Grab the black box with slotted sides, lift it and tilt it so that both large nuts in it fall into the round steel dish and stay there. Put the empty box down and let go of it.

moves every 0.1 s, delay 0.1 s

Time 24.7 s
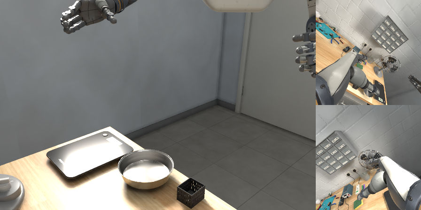C524 R456522442514532406401495484096t515488623i521606624m504606625r487607622l472604602e510497546 L569528392408522533533496594096t515512623i521394624m504394625r487393622l472396602e620532465

hold
R500502500 L500502500
R500508500e500508500 L500508500e500508500
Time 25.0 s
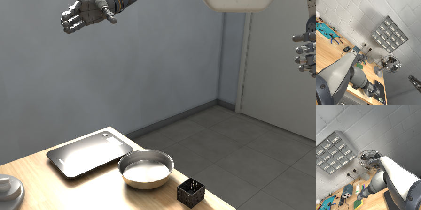C524 R456523442514532406401495484096t515488623i521606624m504606625r487607622l472604602e510497546 L569528392408522533533496594096t515512623i521394624m504394625r487393622l472396602e620532465

R500515500e501517500 L500516500e500517500
R500522500e500522500 L500522500e500522500
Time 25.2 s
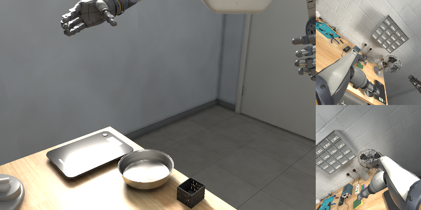C524 R456526442514532406401495484096t515488623i521606624m504606625r487607622l472604602e510501546 L569532392408522533533496594096t515512623i521394624m504394625r487393622l472396602e620535465

R500526500e497520501 L500525500e499522501
R500526500e497519501 L500525500e499521501
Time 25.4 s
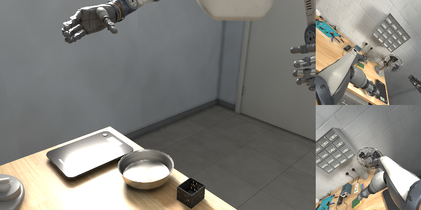C524 R456531442514532406401495484096t515488623i521606624m504606625r487607622l472604602e510505546 L569537392408522533533496594096t515512623i521394624m504394625r487393622l472396602e620540465

R500522500e499520500 L500522500e500521500
R500520500e500520500 L500520500e500520500
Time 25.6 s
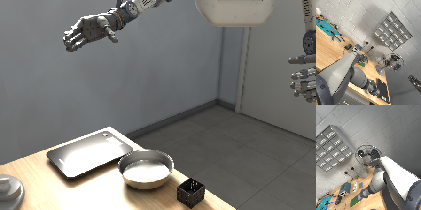C524 R456537442514532406401495484096t515488623i521606624m504606625r487607622l472604602e509510546 L569543392408521533533496594096t515512623i521394624m504394625r487393622l472396602e620545465

R500519500e501520500 L500520500e500520500
R500519500e501520500 L500519500e500520500
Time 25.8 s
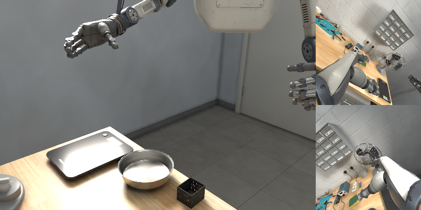C524 R456541442514532406401495484096t515488623i521606624m504606625r487607622l472604602e509514546 L569547392408522533533496594096t515512623i521394624m504394625r487393622l472396602e620549465

R500520500e500520500 L500520500e500520500
R500520500e500520500 L500519500e501520500
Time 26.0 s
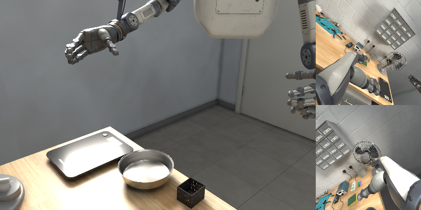C524 R456545442514532406401495484096t515488623i521606624m504606625r487607622l472604602e509519546 L569551392408522533533496594096t515512623i521394624m504394625r487393622l472396602e620554465

R500516500e503521500 L500515500e501520499
R500509500e504517500 L500509500e501515499
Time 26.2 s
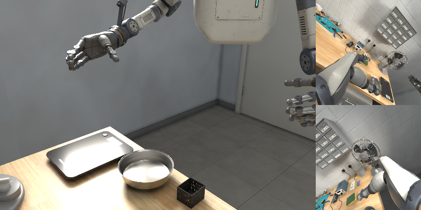C524 R456549442514532406401495484096t515488623i521606624m504606625r487607622l472604602e510523546 L569555392408522533533496594096t515512623i521394624m504394625r487393622l472396602e620558465

Re503507500
hold
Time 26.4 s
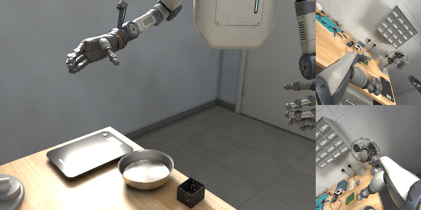C524 R456550442514532406401495484096t515488623i521606624m504606625r487607622l472604602e510525546 L569556392408522533533496594096t515512623i521394624m504394625r487393622l472396602e620560465

hold
hold
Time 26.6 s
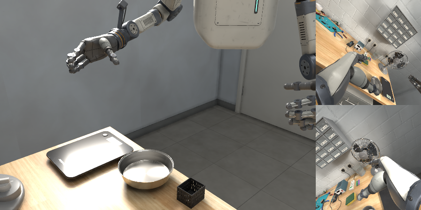C524 R456550442514532406401495484096t515488623i521606624m504606625r487607622l472604602e510525546 L569556392408522533533496594096t515512623i521394624m504394625r487393622l472396602e620560465

R501502499t500501500i500499500m500499500r500499500l500499500
R505509494502498500500t500508501i500492501m500495500r500494500l500496502
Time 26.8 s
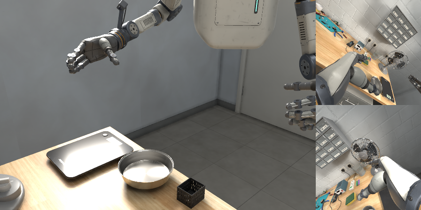C524 R456550442514532406401495484096t515488623i521605624m504606625r487606622l472604602e510525545 L569556392408522533533496594096t515512623i521394624m504394625r487393622l472396602e620560465

R512519488503495499500t500511503i500493502m500495500r500492500l500495503
R519528481505492499500t500506501i500495501m500496500r500496500l500499501
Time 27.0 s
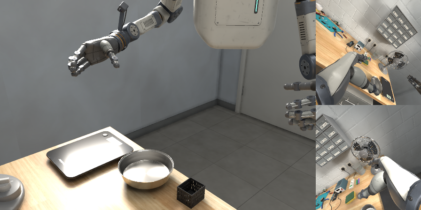C524 R458554440517534408402496480091t515495625i521599626m504602625r488601622l472601604e510528544 L569556392408522533533496594096t515512623i521394624m504394625r487393622l472396602e620560465

R525534476506491499500t500503500i500497500m500495500r500496500l500496502
R529534474507490500500m500495500r500497500
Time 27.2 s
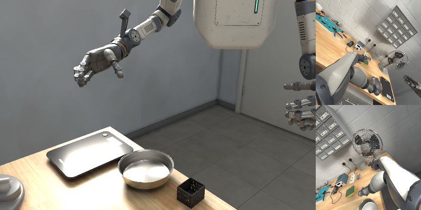C524 R464562435524538411404498474086t515498625i521597626m504600625r488599622l472600605e510533541 L569556392408522533533496594096t515512623i521394624m504394625r487393622l472396602e620560465

R531534474508489501500t500507501i500497500m500497500
R532533474508488502500t500520501i500490501m500494500
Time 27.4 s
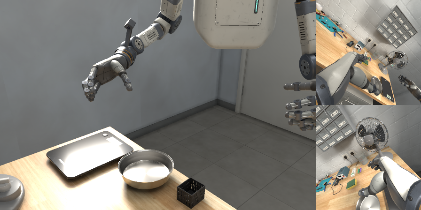C524 R470569429530543415406499466082t515499625i521596626m504597625r488597622l472597606e510539537 L569556392408522533533496594096t515512623i521394624m504394625r487393622l472396602e620560465

R535532473508488503500t500503500i500498500m500498500
R536529474508488504500t500492498i500504499m500501500
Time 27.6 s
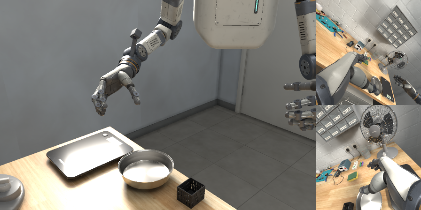C524 R478577423537549421409500457067t515510626i521590626m504594625r488597622l472597606e511544532 L569556392408522533533496594096t515512623i521394624m504394625r487393622l472396602e620560465

R536528475508487506500i500506499m500502500
R536527475508486508500t500493499
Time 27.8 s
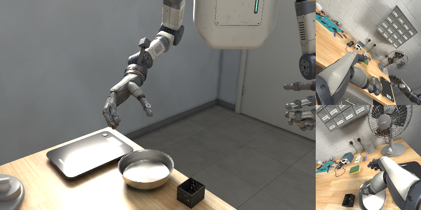C524 R486583418542555428414499449081t515500624i521595625m504596625r488597622l472597606e512548527 L569556392408522533533496594096t515512623i521394624m504394625r487393622l472396602e620560465

R537526475508486509500e496515478
R536523476507487511500e494513479
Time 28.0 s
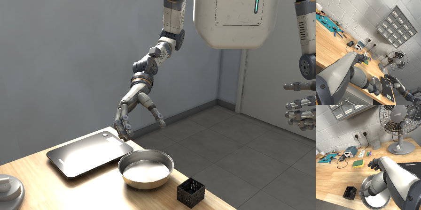C524 R495589412546562436420497440083t515498624i521596625m504596625r488597622l472597606e512552522 L569556392408522533533496594096t515512623i521394624m504394625r487393622l472396602e620559465

R532520478506488513500e497512479
R530517479505488514500e497512479
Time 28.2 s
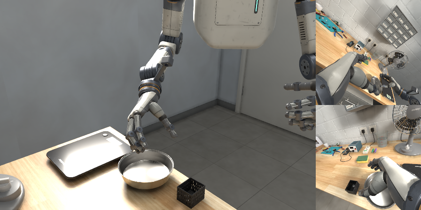C524 R502594408545569443426493433083t515498624i521596625m504596625r488597622l472597606e511554517 L569556392408522533533496594096t515512623i521394624m504394625r487393622l472396602e620559465

R526514481504489515500e495510480
R522511482502489515500e495508482
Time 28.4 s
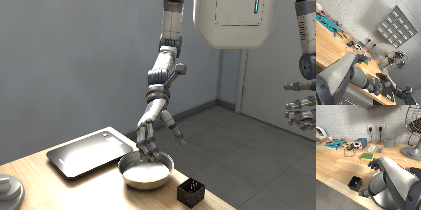C524 R507598404541576449433487426083t515498624i521596625m504596625r488597622l472597606e510557513 L569556392408522533533496594096t515512623i521394624m504394625r487393622l472396602e620560465

R518509483501490515500e495506482
R513507487501493513500e495505486
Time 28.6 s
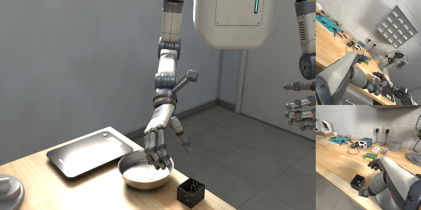C524 R511600400536580453441481421083t515498624i521596625m504596625r488597622l472597606e509558509 L569556392408522533533496594096t515512623i521394624m504394625r487393622l472396602e620559465

R510504491500495510500e495504490
R505501495500497506500e497502495
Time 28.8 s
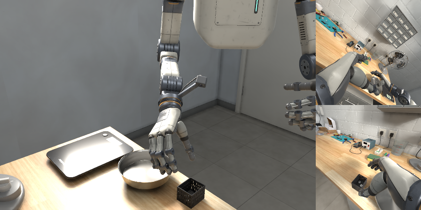C524 R513601398532583455446477419083t515498624i521596625m504596625r488597622l472597606e508559507 L569556392408522533533496594096t515512623i521394624m504394625r487393622l472396602e620560465

Re499500498
R500500500
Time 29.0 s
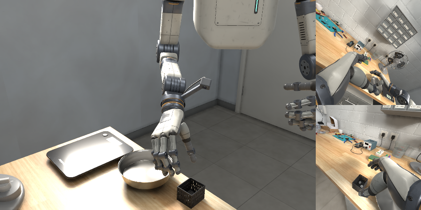C524 R513601397530584455447476419083t515498624i521596625m504596625r488597622l472597606e508559506 L569556392408522533533496594096t515512623i521394624m504394625r487393622l472396602e620560465

hold
R500502499t500506500i500495500m500495500r500495500l501494503
R502510497
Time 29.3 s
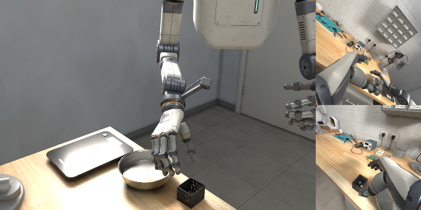C524 R513601397530584455447476419083t515498624i521595625m504596625r488597622l472597606e508559506 L569556392408522533533496594096t515512623i521394624m504394625r487393622l472396602e620560465

R504518494t500505500i500495500m500495500r500495500
R506523492500501500500i500499500m500499500r500496500
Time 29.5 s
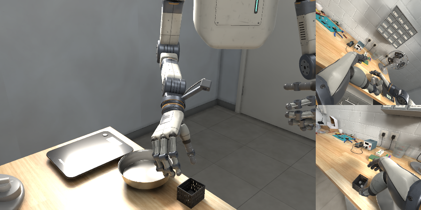C524 R514604396531584455447476419074t515503624i521591625m504592625r488592622l473592608e509560504 L569556392408522533533496594096t515512623i521394624m504394625r487393622l472396602e620560465

R507523491t500507500i500496500m500498500
R506520493t500503500i500498500m500499500
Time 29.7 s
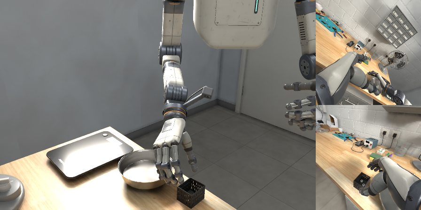C524 R515609395530584455447476419072t515504624i521590625m504591625r488590622l473591609e513560501 L569556392408522533533496594096t515512623i521394624m504394625r487393622l472396602e620560465

R505517494t500508500i500495500m500497500
R504512496t500498500i500501500m500498500
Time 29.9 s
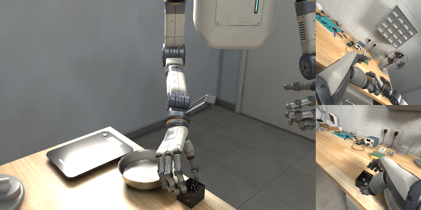C524 R517614393530584455447476419067t515507624i521588625m504590625r488589622l473591609e514561499 L569556392408522533533496594096t515512623i521394624m504394625r487393622l472396602e620560465

R503507498i500501500m500499500
R501504499
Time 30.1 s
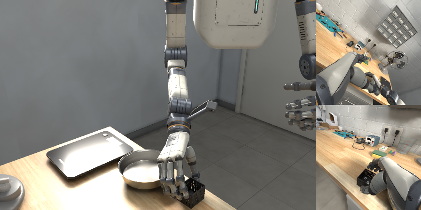C524 R518616392530584455447476419065t515508624i521587625m504588625r488589622l473591609e515561498 L569556392408522533533496594096t515512623i521394624m504394625r487393622l472396602e620560465

R500501499
hold
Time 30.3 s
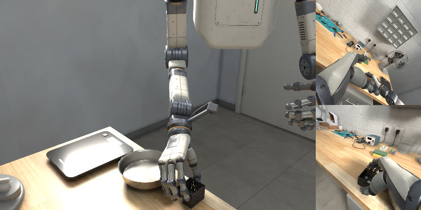C524 R518617392530584455446476419067t515506624i521588625m504588625r488589622l473591609e515561497 L569556392408522533533496594096t515512623i521394624m504394625r487393622l472396602e620560465

Rt500505500i500495500m500495500r500495500l500494501
hold
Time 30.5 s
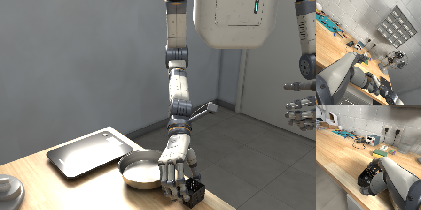C524 R518616392530584455446476419066t515507624i521587625m504587625r488588622l473589609e516561497 L569556392408522533533496594096t515512623i521394624m504394625r487393622l472396602e620560465

Rt500505500i500495500m500495500r500495500l500495500
Rt500505500i500495500m500495500r500495500l500496500
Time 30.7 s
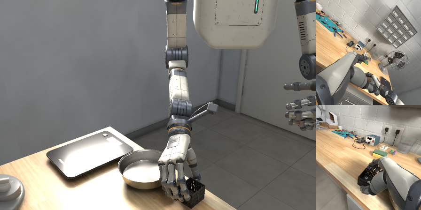C524 R518616392530584455446476419058t515510624i521583625m504583625r488584622l473585609e516561497 L569556392408522533533496594096t515512623i521394624m504394625r487393622l472396602e620560465

Rt500504500i500495500m500495500r500495500l500496500
Rt500499500i500499500m500495500r500495500l500496500
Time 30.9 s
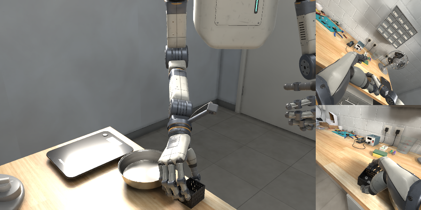C524 R518616392530584455446476419054t515512624i521581625m504580625r488581622l473582609e515561497 L569556392408522533533496594096t515512623i521394624m504394625r487393622l472396602e620560465

Ri500501500m500495500r500495500l500496500
Rm500495500r500495500l500496500
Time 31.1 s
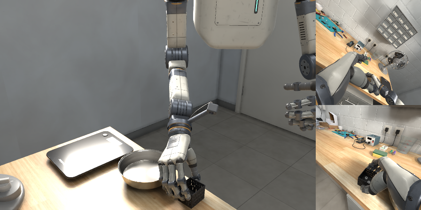C524 R518616392530584455446476419054t515510624i521582625m504577625r488578622l473579609e516561497 L569556392408522533533496594096t515512623i521394624m504394625r487393622l472396602e620560465

Rm500495500r500495500l500496500
Rt500502500i500499500m500499500r500497500
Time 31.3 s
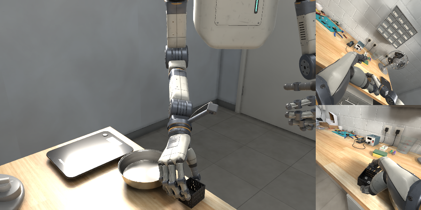C524 R518616392530584455446476419054t515510624i521582625m504575626r488575622l473577609e515561497 L569556392408522533533496594096t515512623i521394624m504394625r487393622l472396602e620560465

Rt500509500i500496500
Rt500514499i500494500m500498499
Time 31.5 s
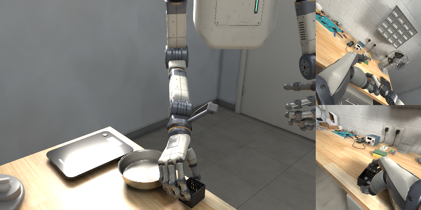C524 R518616392530584455446476419052t515511624i521581625m504576626r488573622l473576609e515561497 L569556392408522533533496594096t515512623i521394624m504394625r487393622l472396602e620560465

R500499500t500515498i500493499m500496498
R500491500i500493499m500494498
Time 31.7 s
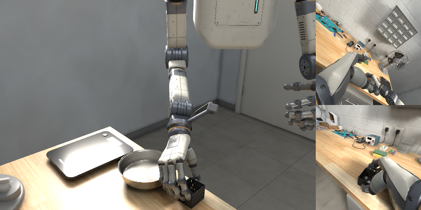C524 R518616392530584455446476419050t515514624i521580625m504576625r488573622l473576609e515561498 L569556392408522533533496594096t515512623i521394624m504394625r487393622l472396602e620560465

R500483500t501514498i500490499m500492498r500498500l500498500
R500476500m500492499
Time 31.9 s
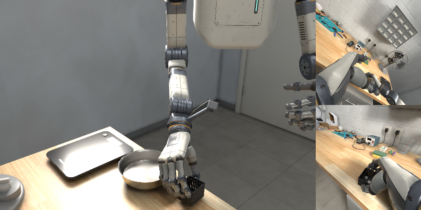C524 R518613392530584455446476419049t515514624i521580625m504576625r488573622l473575609e515561499 L569556392408522533533496594096t515512623i521394624m504394625r487393622l472396602e620560465

R500473501r500498500l500498500
R500482501i500494500r500497499
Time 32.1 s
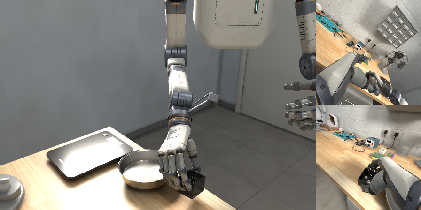C524 R518607392530584455446476419048t516514624i521578625m504575625r488573622l473574609e514561500 L569556392408522533533496594096t515512623i521394624m504394625r487393622l472396602e620560465

hold
hold
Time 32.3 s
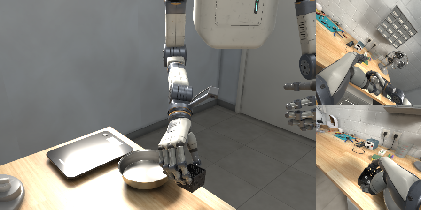C524 R518605392530584455446476419048t516514624i521578626m504575626r488572621l473573609e514561501 L569556392408522533533496594096t515512623i521394624m504394625r487393622l472396602e620560465

hold
R495496503502499503500e488500501
